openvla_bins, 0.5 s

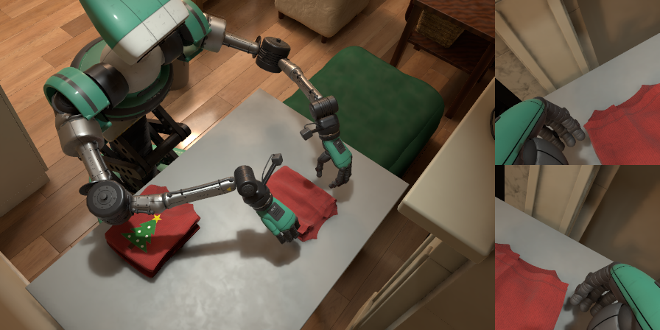R 99 161 1236, 7 38 92, 77 56 -29, 33, tips 15 23 124, 21 71 126, 4 71 125, -13 72 122, -27 74 109. L 234 40 1327, -23 66 72, -75 -59 31, 33, tips 15 -24 124, 21 -71 126, 4 -71 125, -13 -72 122, -27 -74 109. Base. Camera 1952, 5 -56 -83

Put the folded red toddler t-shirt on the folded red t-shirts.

152 130 124 131 112 110 90 128 128 128 128 128 128 128 128 128 128 128 128 128 128 128 136 144 114 130 139 150 91 128 128 128 128 128 128 128 128 128 128 128 128 128 128 128 128 128 128
